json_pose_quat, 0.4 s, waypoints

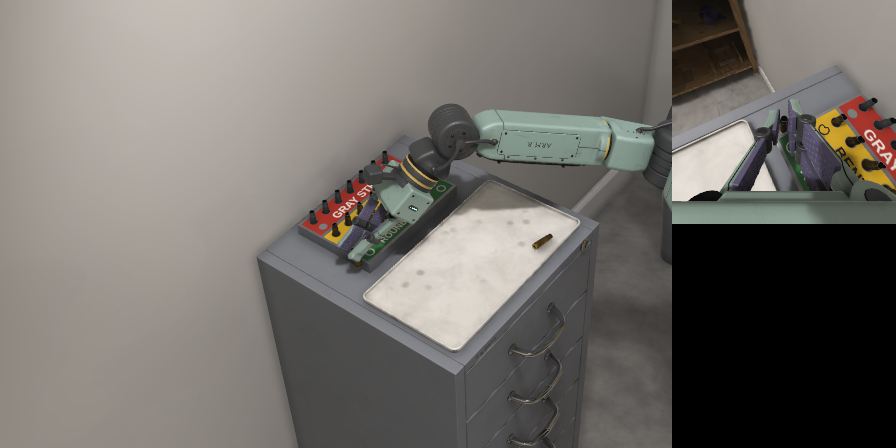R 794 123 837, 34 63 -70, 88 -47 0, 10. Base. Camera -59 950 1998, 54 -50 -68, -74 -66 -10
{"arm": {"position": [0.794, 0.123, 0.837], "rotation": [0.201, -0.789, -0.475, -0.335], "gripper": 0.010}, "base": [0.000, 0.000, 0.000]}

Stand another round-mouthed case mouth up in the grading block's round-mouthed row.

{"arm": {"position": [0.795, 0.119, 0.858], "rotation": [0.198, -0.786, -0.487, -0.325], "gripper": 0.005}}
